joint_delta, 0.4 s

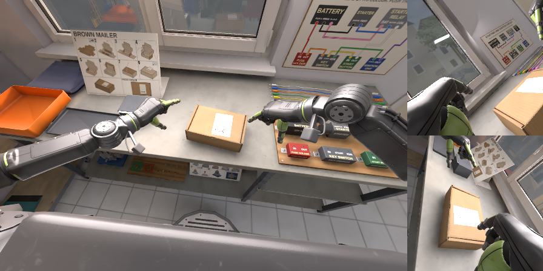R joints 44 58 -42 125 73 -67 1, 418 -165 174, 6 4 -100, 60 80 7, 71, tips 15 -12 123, 15 105 124, 6 43 74, -10 40 66, -22 39 60. L joints 30 69 -57 122 153 13 -89, 475 170 151, 54 -40 -74, -60 44 -67, 72, tips 15 13 123, 15 -105 124, 6 -43 74, -10 -41 66, -22 -39 59. Torso joints 396. Base. Head 6 56. Camera 93 8 593, 56 5 -83, 10 -100 0

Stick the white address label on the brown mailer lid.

R477562536514539525514501t500501501i500500500m500500499r500500500l500500499 L505501494499488500512501t500500500i500500500m500500499r500500500l500500500 B500500500 E501500
